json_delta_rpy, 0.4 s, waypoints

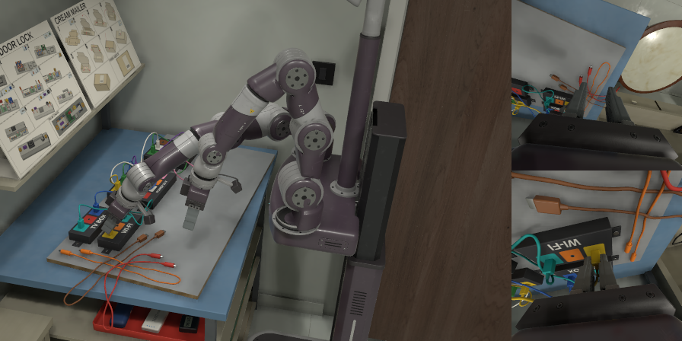R 602 185 74, 50 -4 -86, 10 99 2, 15. L 332 263 203, 24 2 -97, -9 100 0, 36. Base. Camera -16 1422 1074, 13 -85 -51, -98 -19 6

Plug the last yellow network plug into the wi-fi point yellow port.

{"right": {"position": {"x": -1.5, "y": -0.7, "z": -4.3}, "rotation": {"roll": -0.5, "pitch": 0.3, "yaw": -0.2}, "grip": 0.26}, "left": {"position": {"x": 0.5, "y": 0.6, "z": 0.2}}, "base": {"forward": 0.0, "left": -0.5, "turn_left": 0.0}}
